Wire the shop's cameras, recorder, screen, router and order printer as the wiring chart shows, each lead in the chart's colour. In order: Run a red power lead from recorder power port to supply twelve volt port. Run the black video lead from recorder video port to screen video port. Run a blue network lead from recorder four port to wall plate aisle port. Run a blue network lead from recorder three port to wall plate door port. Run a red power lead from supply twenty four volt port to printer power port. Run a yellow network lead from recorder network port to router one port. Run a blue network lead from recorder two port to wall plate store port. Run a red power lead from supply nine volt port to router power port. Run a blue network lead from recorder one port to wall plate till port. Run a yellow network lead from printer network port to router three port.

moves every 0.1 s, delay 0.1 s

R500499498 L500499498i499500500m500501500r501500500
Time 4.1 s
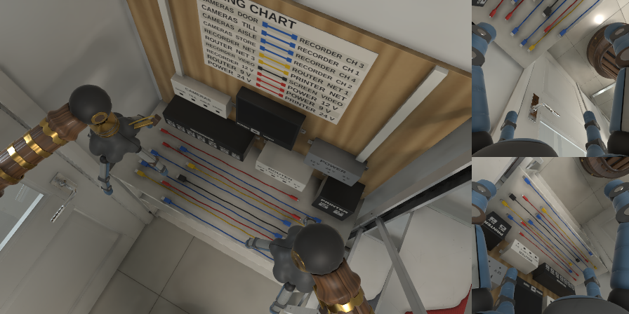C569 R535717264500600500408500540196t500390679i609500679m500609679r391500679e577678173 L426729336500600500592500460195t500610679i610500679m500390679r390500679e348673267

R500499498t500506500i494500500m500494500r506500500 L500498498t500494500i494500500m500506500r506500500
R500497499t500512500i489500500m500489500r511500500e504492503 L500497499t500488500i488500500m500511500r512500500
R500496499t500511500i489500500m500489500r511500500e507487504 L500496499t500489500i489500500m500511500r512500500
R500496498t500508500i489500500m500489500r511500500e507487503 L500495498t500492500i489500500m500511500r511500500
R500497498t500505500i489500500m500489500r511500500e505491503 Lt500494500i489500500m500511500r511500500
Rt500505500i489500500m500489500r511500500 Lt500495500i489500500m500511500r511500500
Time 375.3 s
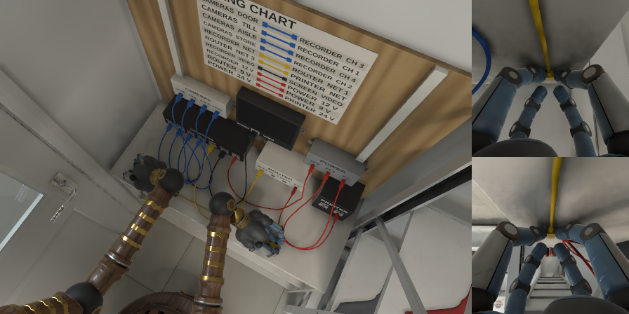C569 R535811288562572469577451541022t500479678i522502679m500521679r480500679e479758206 L408811353440572535508549413021t500520679i521498680m500479679r480500679e396761239

R501504499t500503499i492498497m500495497r505500497 L499505500t500497498i488503495m500507496r507500496
R501504499t500506498i487497494m500490494r510500494 Lt500494497i484503492m500511493r511500493
Rt500507497i485496492m500488493r512500493 Lt500494497i484505492m500510494r510500494
Ri486494492m500492495 Li485507492
Rt500504498i486492493 L499501500501500500500
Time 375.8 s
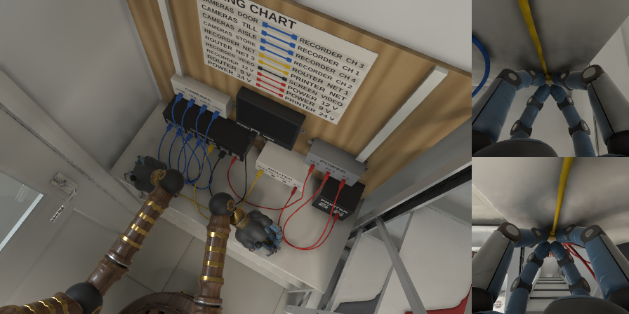C569 R534812288562572469577452541008t500484676i519505678m501511673r490499673e479757206 L408812353440572535507549413008t500517676i518494678m501489673r490501673e396761239

R501501499r503502498 Lt500497499i486509493
hold
hold
R501500499 L499500500
R501496499 L499496500e505499499
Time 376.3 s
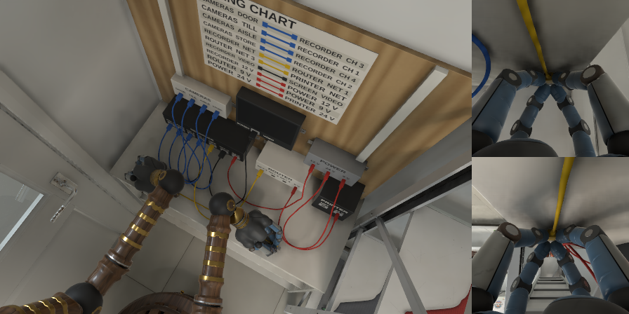C569 R534812288562572469577452541007t500483676i519505678m501510673r490498673e479757206 L409812353440572536507549413008t500517676i518495678m501490673r490502673e396761239

R500492499i487490493m499497499 L499492499
R499488499i490491495m499499500r501502500 L500489498i488509494m499501500r501498500
R499487499t500502498i494492497m499504502r497502502 L499487498i491509495m499499501r499498501
R499488499t500502499i496492498m499505503r495502503 L500487499t500497499i495508498m499495503r495498503
R499489499t500503498 L501489499
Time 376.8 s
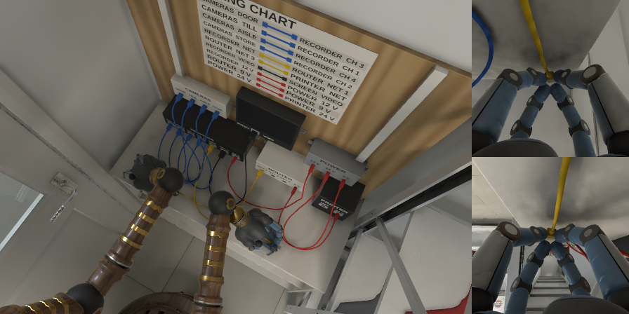C569 R534807288562572470577451541013t500480678i519503678m501512674r489499674e479758206 L409807353440572536507549413012t500520678i518496678m501489674r489501674e397761238

R500493499 L501493499t500496498
Ri495495498 L500497499i494506497
hold
hold
R495491493 L497491492
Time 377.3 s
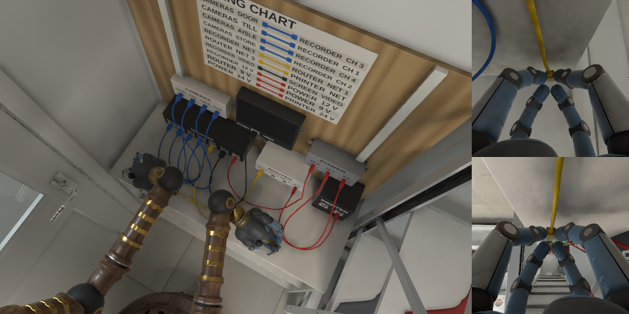C569 R534805288562572469577451541016t500479678i520502679m501515676r486500676e479758206 L409805353440572536507549413016t500521678i519498679m500485676r486500676e397761239

R491482487500499499500 L494482485
R488475483501497499500i493495496m499499499r501500499 L493474481500502500500m500501499r501500499
R487469482500495500500t500505498i492495496m499498499r502500499 L494469479500505500500t500494497i492506496m500502499r502500499
R489465482499491499500t500506497i490495495m500496498r504500498 L499465478500509501500t500493496i491507495m500504498r504500498
R493463482499486498500t500507497i490494495m500496498r504500498 L506462477500513502500t500492496i489507494m500504498r504500498
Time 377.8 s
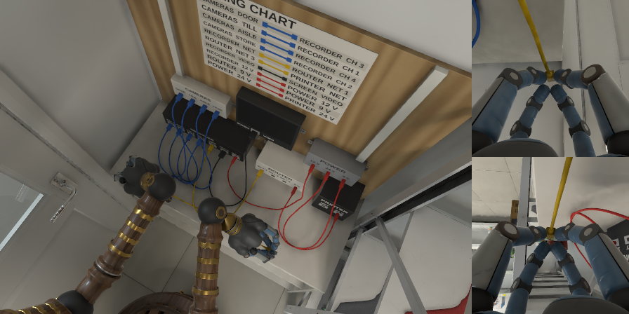C569 R529792281564572475574451546015t500479678i520502678m500514675r487500675e478760198 L406792345443572540502550413015t500521678i519498679m500486675r487500675e389763234

R501463479499484498500t500508496i488494494m500495497r505500497 L515462474501515502500t500492495i488507493m500505497r505500497
R507465477499483497500t500509496i487494493m500495497r505500497 L523464471502517502500t500491495i487508493m499505497r505500497
R509470479499483496500i487493493 L530470470502517502500
R509476483499483497500 L533476471501517502500t500492496
R507484488499482498500t500507496 L537483472501518502500
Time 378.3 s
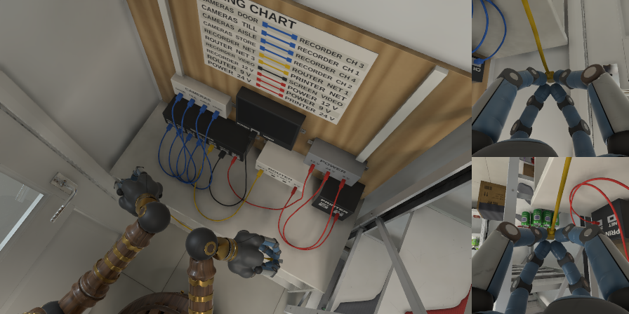C569 R531774271572570496553449567010t500481678i519503678m502510673r490498673e479764179 L418774331456569557474552418010t500520677i518497678m501490673r490502673e378765227

R506491493500482498500 L540490474500518501500
R508495503500482498500 L546494483500518500500
R511498512500482499500 L551497492500518500500
R513500516500482500500i489492494m498499499r501502499 L553499494499518500500
R513500516500482500500i488491493m498497498r503502498 L552499494499518499500
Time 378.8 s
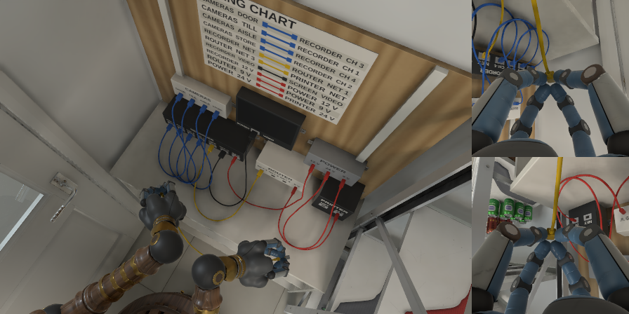C569 R536770273570569520527449582010t500481677i519503678m502510673r491498673e480765165 L444770322477568569447551432010t500520678i518497678m501490673r490502673e378765225

R511499514501482500500 L552498492500518499500i488510493
R510500511501482501500 L551497490500519499500
R510502509500481501500i488491494 L549498488500519500500
R510505507500481500500 L548499487500519500500
R510508504499482500500 L548499486500519501500
